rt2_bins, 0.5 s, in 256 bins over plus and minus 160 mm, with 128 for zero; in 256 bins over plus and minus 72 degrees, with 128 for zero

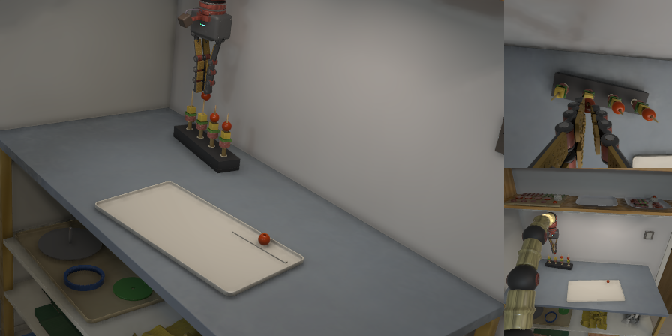R 789 281 167, 1 1 -100, 37 -93 -1, 9. Base. Camera 121 -1260 691, 43 81 -40, 90 -42 12

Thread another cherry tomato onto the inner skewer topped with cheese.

0 127 127 108 128 128 128 237 128 128 128
